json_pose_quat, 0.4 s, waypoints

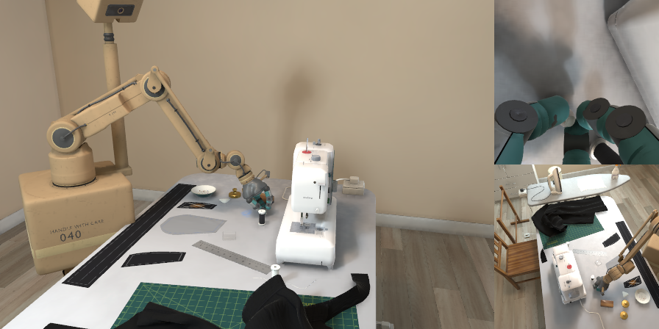R 359 630 37, 37 38 -84, 92 -29 27, 11, tips 0 -18 119, 10 6 117, -15 9 123. Camera 1688 -200 732, -83 47 -32, 49 87 -1
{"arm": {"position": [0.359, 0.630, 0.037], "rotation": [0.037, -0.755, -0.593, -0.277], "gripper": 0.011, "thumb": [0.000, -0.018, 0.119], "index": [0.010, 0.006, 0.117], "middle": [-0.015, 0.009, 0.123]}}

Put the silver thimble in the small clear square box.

{"arm": {"position": [0.359, 0.629, 0.060], "rotation": [0.043, -0.753, -0.595, -0.277], "gripper": 0.000, "thumb": [0.000, -0.014, 0.117], "index": [0.009, 0.005, 0.117], "middle": [-0.008, 0.005, 0.119]}}
